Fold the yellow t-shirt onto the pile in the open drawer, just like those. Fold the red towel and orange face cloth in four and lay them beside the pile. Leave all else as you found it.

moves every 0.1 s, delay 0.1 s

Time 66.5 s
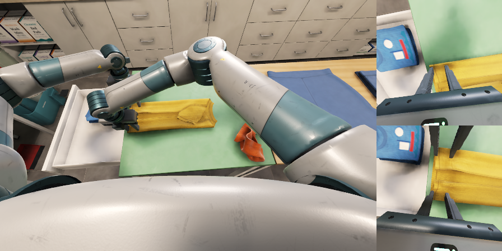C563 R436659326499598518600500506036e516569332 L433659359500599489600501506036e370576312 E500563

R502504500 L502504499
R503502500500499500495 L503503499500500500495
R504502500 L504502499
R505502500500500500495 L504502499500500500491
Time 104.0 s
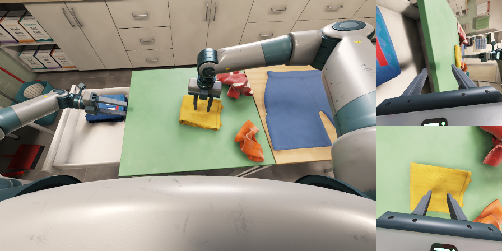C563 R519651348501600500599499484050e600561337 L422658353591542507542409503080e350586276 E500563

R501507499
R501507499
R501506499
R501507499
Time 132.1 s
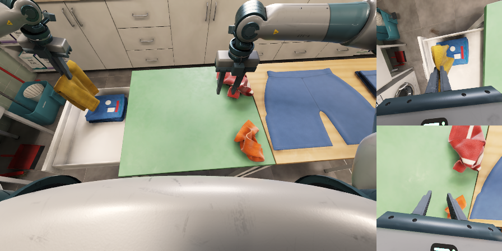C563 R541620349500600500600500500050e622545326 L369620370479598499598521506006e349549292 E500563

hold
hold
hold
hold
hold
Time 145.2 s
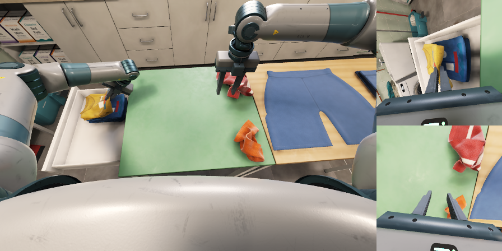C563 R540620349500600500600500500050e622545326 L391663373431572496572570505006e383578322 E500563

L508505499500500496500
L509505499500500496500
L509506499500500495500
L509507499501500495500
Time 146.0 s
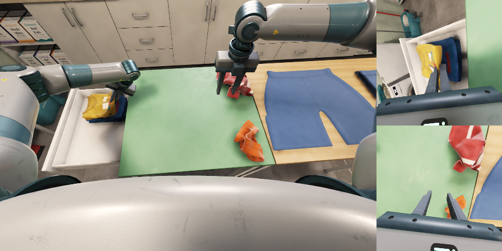C563 R540620349500600500600500500050e622545326 L396668373438578496578562505006e382580321 E500563

L505508499500500494500
L505507499501500495500
L504507499501500496500
L503505499501500497500
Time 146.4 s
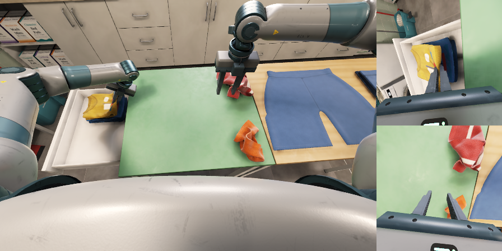C563 R540620349500600500600500500050e622545326 L398671373443582496582557505006e381581320 E500563

L502504499500500497500
hold
hold
hold
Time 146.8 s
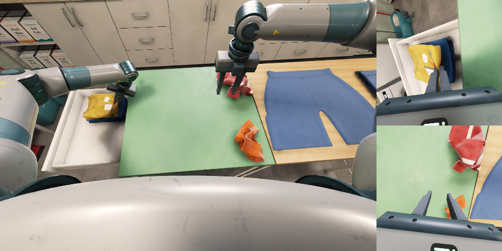C563 R540620349500600500600500500050e622545326 L398673373445584496583555505006e381581319 E500563

hold
hold
hold
L499499499
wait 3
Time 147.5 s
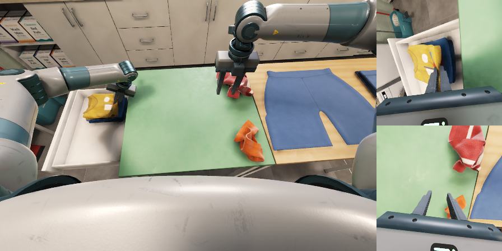C563 R540620349500600500600500500050e622545326 L398673373445584496584555505006e381581319 E500563

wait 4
L501499499500500500512
L501498498
L501498498501500499519
L500497499
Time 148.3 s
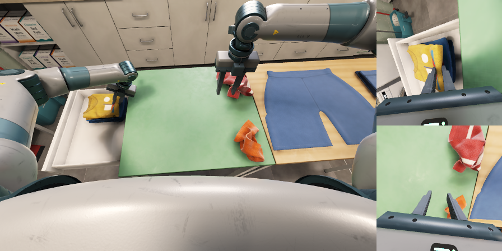C563 R540620349500600500600500500050e622545326 L398673372446584496584555505028e381581319 E500563

L500497499501500498508
L500496499
L500496499500500498504
hold
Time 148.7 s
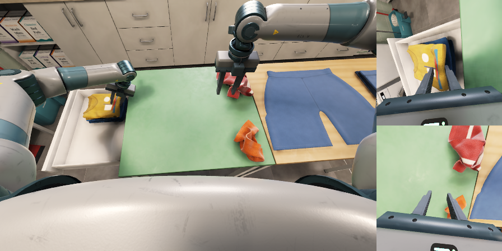C563 R540620349500600500600500500050e622545326 L398672372447585497585553506040e379580318 E500563

L501497499500500498500
L502497499500501496500
L503496499501501493500
L504497499501500491500
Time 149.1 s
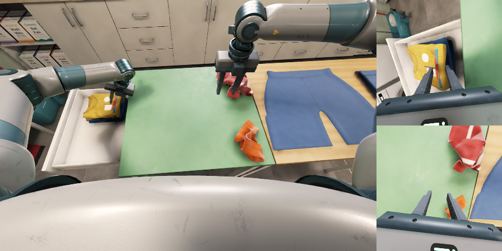C563 R540620349500600500600500500050e622545326 L399671372451587497587549505040e377579317 E500563

L506497499501500490500
L508498499501500490500
L508498500501500489500
L509498500501500489500
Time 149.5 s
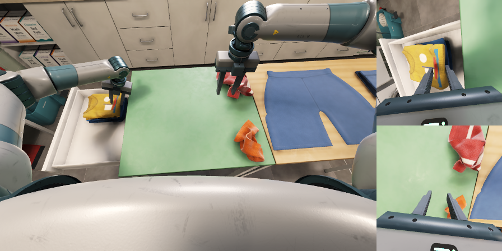C563 R541620349500600500600500500050e622545326 L401671372461592498592539506040e374578314 E500563

L508498500500500489500
L507498499500500489500
L507498499501500488500
L506498499501500488500e490496492
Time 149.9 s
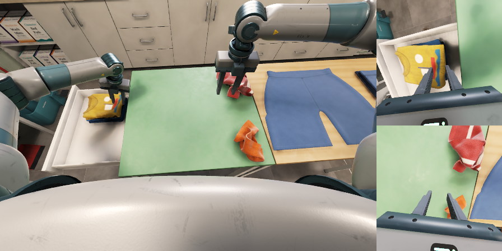C563 R540620349500600500600500500050e622545326 L403670373473596499596527506040e370578311 E500563

L506497499501500489500
L506498500501500489500
L505498500501500490500
L505498499501500490500
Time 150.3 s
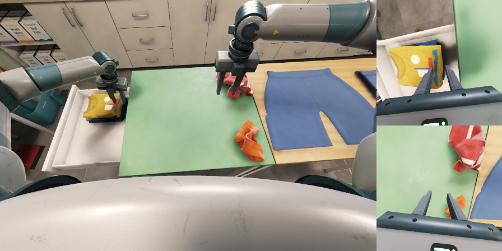C563 R541620349500600500600500500050e622545326 L405670373485599500599515506040e366576308 E500563

L504497500501500492500
L503497499500500494500
hold
hold
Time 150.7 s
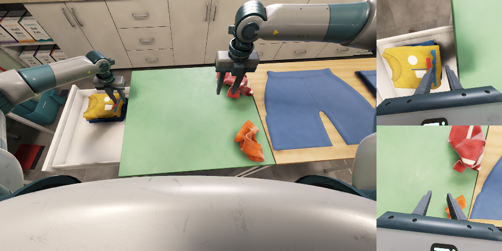C563 R541620349500600500600500500050e622545326 L406670373493600500600507506040e364576306 E500563

L501499500
hold
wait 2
R505499501500501502492 L501493499
R508499503500502503500 L501487499
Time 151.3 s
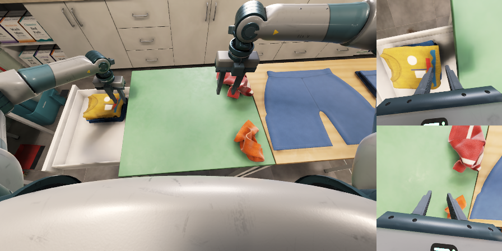C563 R541620349500600500600500500047e623545326 L406670373493600500600507506040e364576306 E500563

R512499506500502505500 L500481499
R513499507500502505500 L500479498
R515499508499502506500 L500478498
R515499508499502506500 L501478499
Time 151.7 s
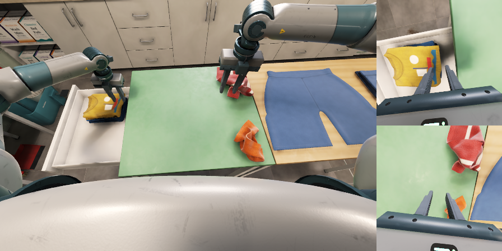C563 R544620351495600500600505498042e628547322 L406664373493600500600507506040e363574305 E500563

R516499509499502507500 L500477499
R516499509499502507500 L501476499
R518499510499503508500 L501476499
R518499511500503508500 L501475499
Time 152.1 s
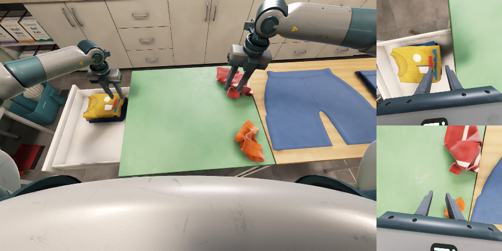C563 R549619354487599499599513495042e635548316 L406657373493600500600507506040e362570305 E500563

R519499511500503508500 L503475499500500498500
R518498511499503508500 L506475499500501496500
R519498512499503509500 L513475499500502493500
R518498512499503509500 L521474499500503491500
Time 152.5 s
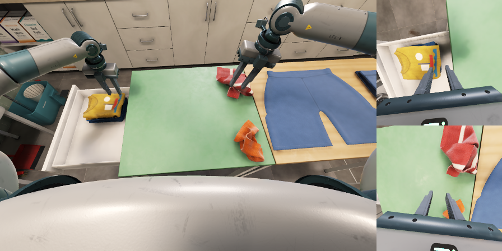C563 R555619358478598498597522492042e641551310 L407649373496600500600504506040e360567304 E500563

R520499513499504509500 L531474499500504490500
R519498514499504510500 L539474499500504490500
R520498514499504510500 L546476499500504490500e509496512
R520498515499503510500 L549478500500504489500e511496514
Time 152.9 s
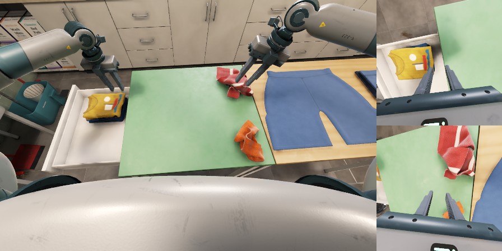C563 R561619363467594498594532487042e645553305 L417641373507600500600493501040e361566306 E500563

R519498515499504510500 L551482499500504489500e512499514
R519498515499504510500 L550487499500504488500
R519499516499504510500 L550493499501505488500
R519500517500503510500 L550496500502507487500
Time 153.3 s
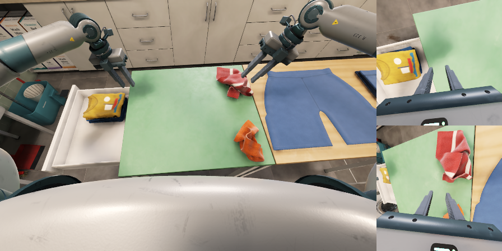C563 R568619368456590498589543483042e648555301 L434635373519598500598481497040e364566310 E500563

R519501518499503510500e502506496 L551498500503508487500
R520503518499504510500 L552498501504509486500
R521504519499504510500 L553499501504509486500
R522506519499504510500 L554499501504509486500
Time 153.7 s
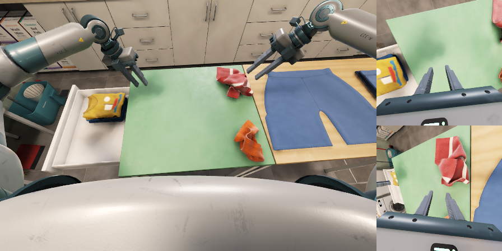C563 R574619374446584499583552479042e649557299 L451635373533594500594467487040e369571313 E500563

R521507519500503509500 L555499501504508486500
R520508519499503509500 L556499501504508486500
R519510519499504509500 L556499501504508486500
R518510518499504510500 L555499501503509486500
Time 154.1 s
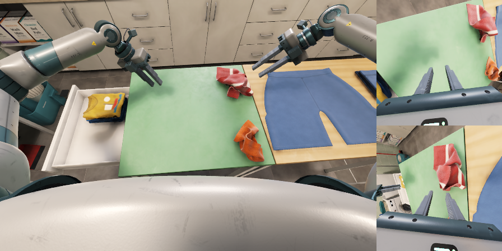C563 R581622381437578500575561475042e648562300 L469635374547588500586454477040e375577317 E500563

R516511517499504510500 L555499501503509486500
R514510517500504509500 L554499501504509486500
R512510515499503509500 L553499501504508486500
R510509514499503509500 L551499501504508487500
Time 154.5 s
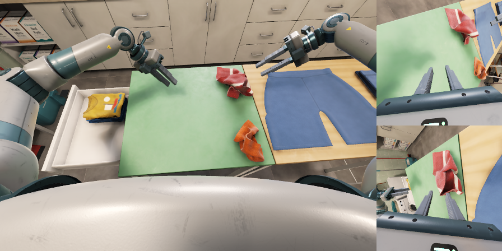C563 R587626387429570502567569471042e645567302 L487635375561580497574442467040e383583320 E500563

R506508512499503509500 L549500500503507488500
R504509511500504508500 L548501500503507489500
R502508509500503507500 L545502501503505491500
R501508507 L543504500502504493500
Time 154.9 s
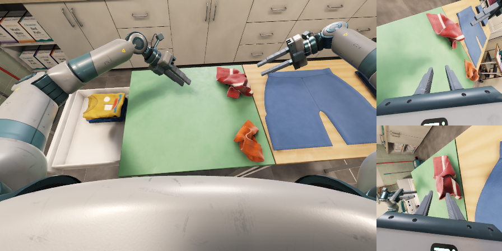C563 R589629392422562504558575468042e641571305 L504635375570571494563434458040e393590323 E500563

R499507506 L541506500502503494500
R498507506 L540508500502503495500
R498507505 L538509500502503495500
R498507504500500500500 L537510501501503495500
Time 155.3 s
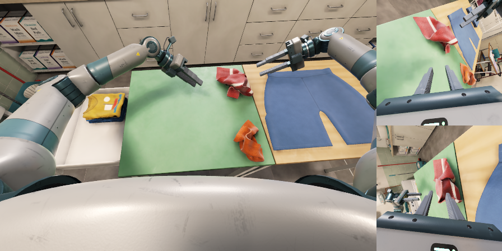C563 R589632394420560504556577468042e638574308 L518637376575566493557431455040e403595326 E500563

R498507504 L535511500501503495500
R498506503 L533511500501502495500
R497506503 L531512500502502496500
R496505502 L530512500502502496500
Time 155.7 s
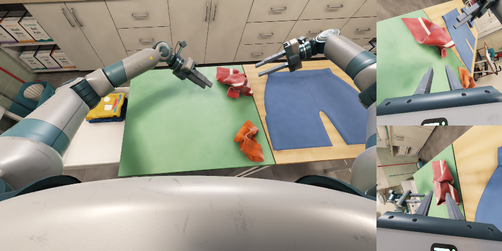C563 R589635396420560504555577468042e635575310 L529641376578562490551429452040e413599327 E500563

R496505502 L528512500502502496500
R496505501 L527511500501502496500
R496505501 L524510500501502497500
R496504500 L523510500501502497500
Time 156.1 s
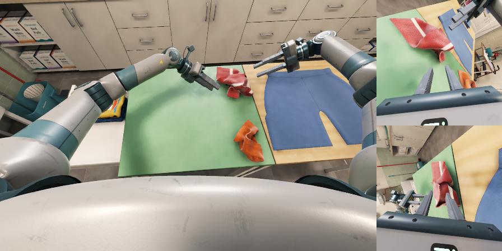C563 R588637397420560504556577468042e634576311 L539646376580559489547427450040e422603327 E500563

R496504500 L521510500501501497500
R496503499 L519509500501501497500
L513505499
hold
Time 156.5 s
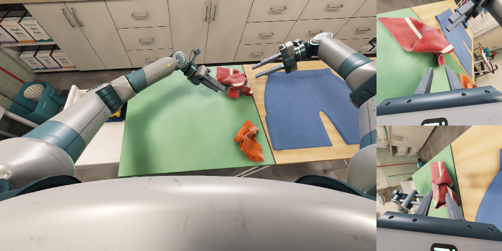C563 R587639397420560504556577468042e633577311 L546649377582556488543426448040e429605327 E500563

hold
hold
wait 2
R498498499 L498499499
R497498498
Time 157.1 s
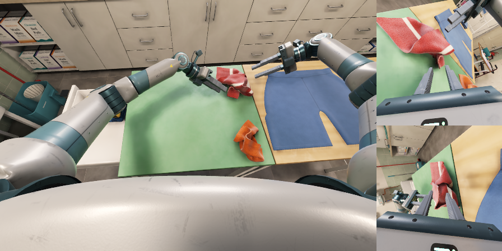C563 R587639397420560504556577468042e633577311 L547650377582556488543426448040e429605327 E500563

hold
hold
hold
R497500499 L501500499
R495502499499501500500 L502502499
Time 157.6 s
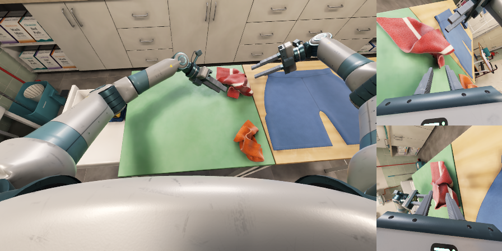C563 R586639397420560504556577468042e633577311 L547650377582556488543426448040e429605327 E500563

R493504499 L504504498
R492506499498501500500 L505505498
R491507498498501500500 L506505498
R489507498498502500500 L507505498
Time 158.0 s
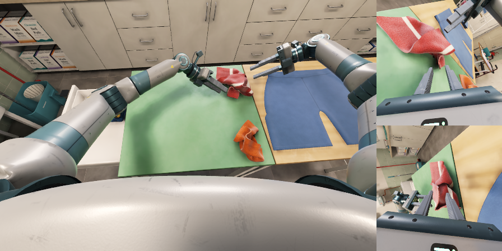C563 R585641397420560504555576466042e632578312 L549651377582556488543426448040e431606327 E500563

R488507498498502500500 L508504497500501500500
R488506499498502500500 L509503497
R487505499 L510502497
R487504499 L510501498
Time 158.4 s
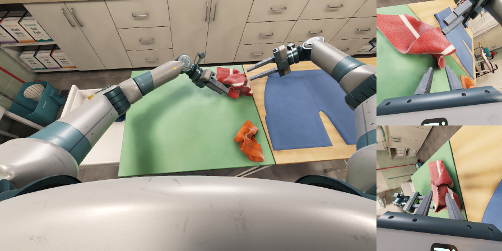C563 R581643397420560504554575463042e631580312 L552653376582556487542426448040e434606327 E500563

R486503499 L511500498
R487502499 L511500497
R487501498 L511500498
R487501498 L510500498
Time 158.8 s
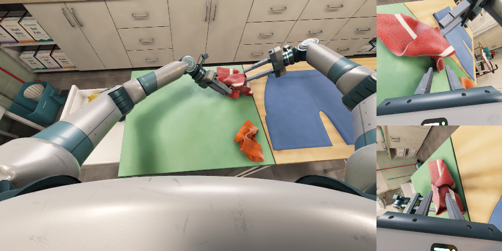C563 R577645397420560504554575463042e631581312 L555654376582556487542426448040e438606327 E500563

R488501499 L510499498
R489500499 L509498498
R490499499 L508498498
R492499498 L506499499
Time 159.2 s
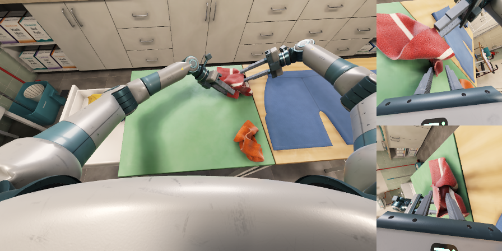C563 R574646397420560504554575463042e630581312 L559654375582556487542426448040e441606327 E500563

R494499498 L504499499
hold
hold
hold
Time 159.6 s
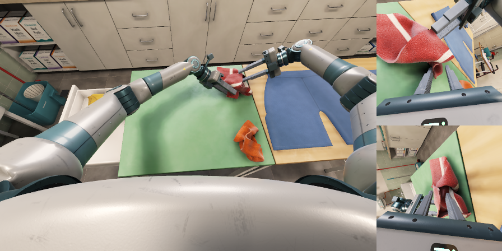C563 R572646397420560504554575463042e630581312 L560654375582556487542426448040e442606327 E500563

R499499499500500500494 L499499498500500500494
L499500498
R499498499500500500494 L499500498500500500494
L499501499
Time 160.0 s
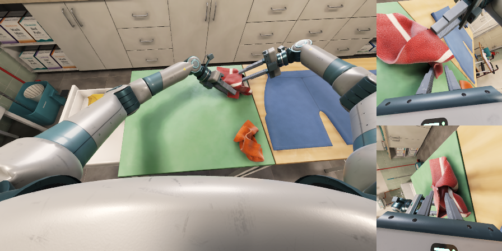C563 R572646397420560504554575462031e630582312 L560654375582556487543426448030e442606327 E500563

R499498499500500500494 L499501499500500500494
hold
R499499499500500500494 L499500499500500500494
hold
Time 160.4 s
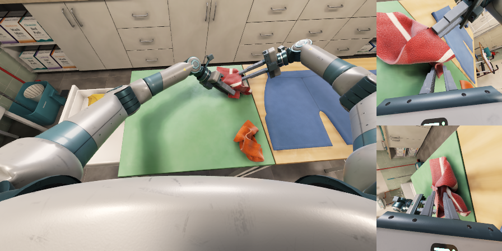C563 R572646397420560504554575462019e630582312 L560655375582556487543426448018e442606327 E500563

R499499498500500499494 L499499499500500500494
hold
R499498498500500500495 L499499498501500500496
hold
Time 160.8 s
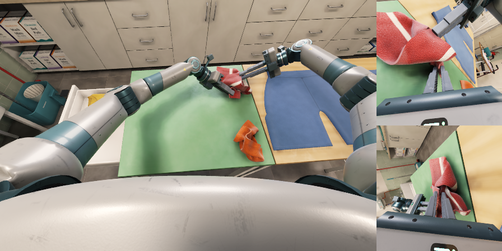C563 R572646397420560504555575462007e630581312 L560655375582556487543426448006e442606327 E500563

R499498499500500500497 L499499499500500500497
hold
hold
hold
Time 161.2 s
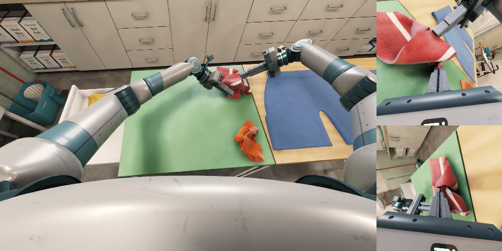C563 R572646397420560504554575462003e630581312 L560655375582556487543426448004e442606327 E500563

R499499498500500500497
L499498498501500500504
hold
R499498499500500500504
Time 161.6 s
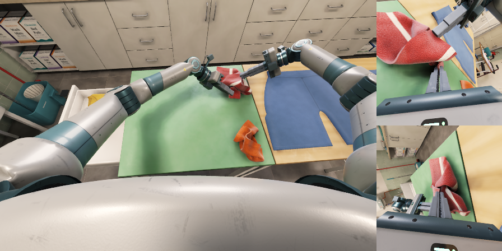C563 R572646397420560504555575462002e630581312 L560655375582556487543426448004e442606327 E500563

hold
L499499499
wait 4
R499495498500501499500 L498497498
R499491497500502499500 L496496497
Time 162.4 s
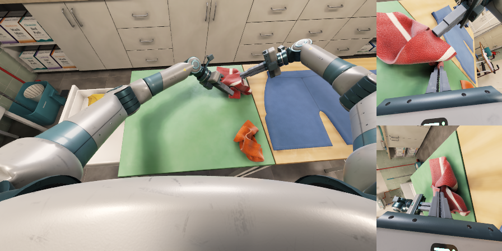C563 R572646397420560504555575462003e630581312 L560655375582556487543426447004e442606327 E500563

R499487496499503498500e508490497 L493495496501501501500
R498485495499503498500e509487497 L491494495501502502500
R497482495498504497500e510486496 L489493495501502502500
R497481495498504497500e509488497 L488492495501502502500
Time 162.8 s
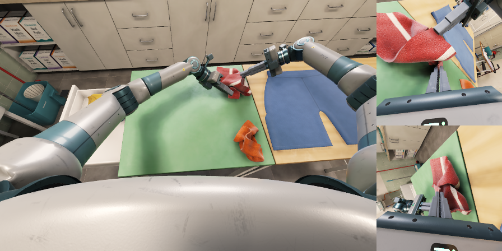C563 R572642396422562506555573460003e634577310 L559654374581557487543427446004e439605327 E500563

R496479494497504497500e509488495 L487491494502503502500
R497477494497505497500e510485495 L486489493502503502500
R496475493497505496500 L483488493502503503500
R496474493497505496500 L481487493502503503500
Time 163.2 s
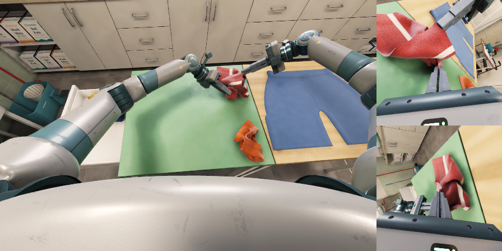C563 R571636395424565508555570455003e639572307 L555651373579560486543429444004e434603328 E500563

R494473492497506495500 L479485493503504503500
R493472491497506495500 L477484493503504504500
R492471490496507495500 L475482493503504504500
R492470490496507495500 L473481492503504504500
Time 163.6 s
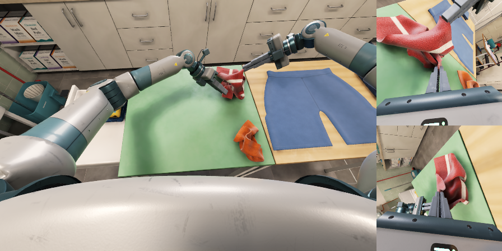C563 R570627393429570510556565449003e643565304 L548647371576563485544433440004e427600330 E500563

R491470489496508494500 L471479492503505505500
R490470488495508493500 L468477492504506506500
R488469487495509492500 L464475492504508507500
R486467487494510492500 L460472492505509508500
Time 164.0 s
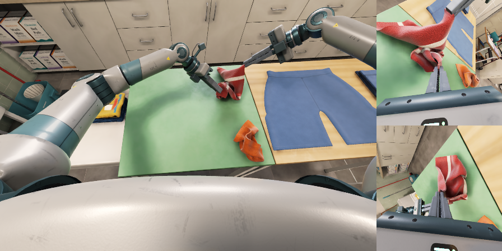C563 R567618390435575513555558440003e646558303 L539640369571568484545438435004e419594332 E500563

R484467486494511491500e499469505 L456468493506510509500
R482466485493511491500e497470506 L452465493506510510500
R480466484493511491500e494470509 L449462493507510510500e484475506
R477466483493511491500 L446460493506510510500e471460504
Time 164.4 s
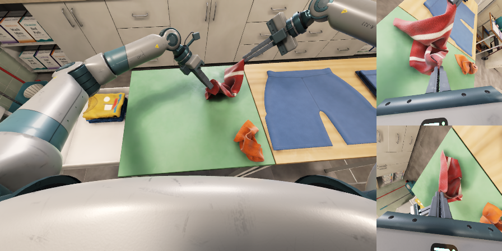C563 R562607385445582515553549430003e646548304 L524630367562576481543447427004e409583333 E500563

R476468482493512491500 L444460493507510510500e468458502
R474469482494512490500 L442459494507510510500
R474470482494512490500 L442459493506511510500
R474473482494512490500 L443461493506511510500
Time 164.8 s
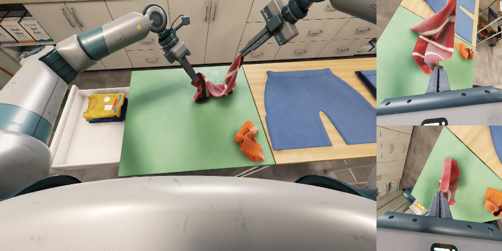C563 R554597380456588516547538420003e642538308 L506617365551584482540458418004e398570333 E500563

R475477483493512491500 L444464493506511511500
R476480484493512491500 L446467493507510511500
R477484484494511491500 L449469493506510510500
R477487484494510492500e474477519 L451472493506509509500
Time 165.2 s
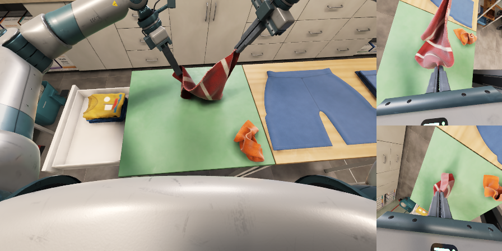C563 R547590375467593514539527412003e635530314 L488605363538591483534469411003e390559331 E500563

R478488485495509492500e473477518 L453474492505509509500
R478489486495509493500 L454476492506508509500
R479490486495509493500 L456477492505508509500
R479491486495508493500 L458478492505508508500
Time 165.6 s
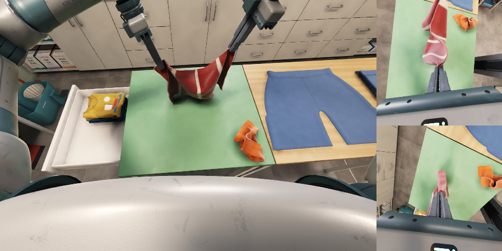C563 R540586370478597512531519407003e627522319 L473597361528595486528478406003e382551327 E500563

R480491487496508494500 L460480492505508508500
R481492488496508494500 L462480492505507507500
R482493488496508494500 L464482492505507507500
R483493489496507494500 L465483493504506507500e485484488
